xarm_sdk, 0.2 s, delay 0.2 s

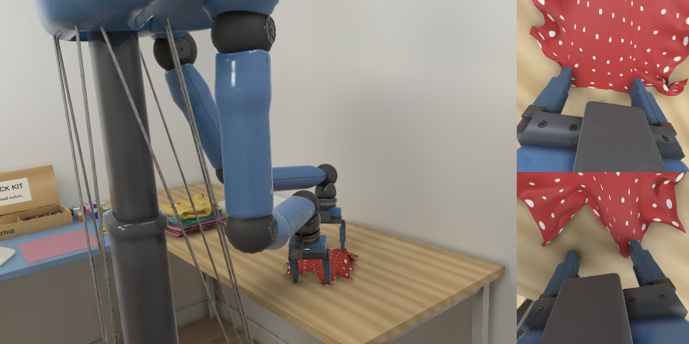R 326 1 815, 14 15 -98, 76 -65 1, 77. L 491 171 816, -14 -16 -98, -76 65 0, 88. Base. Camera -304 -1041 1368, 42 88 -20, 89 -44 -7
right.set_servo_cartesian([325.6, 0.9, 815.3, 179.6, -12.1, 49.3])
right.set_gripper_position(695)
left.set_servo_cartesian([490.6, 171.1, 815.7, 180.0, -12.0, -130.5])
left.set_gripper_position(795)
base.move(0.0, 0.0, 0.0)

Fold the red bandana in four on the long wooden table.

right.set_servo_cartesian([329.6, -14.5, 810.1, 180.2, -11.9, 54.2])
right.set_gripper_position(698)
left.set_servo_cartesian([491.6, 186.0, 810.4, 180.0, -12.0, -125.6])
left.set_gripper_position(822)
base.move(0.0, 0.1, 0.0)
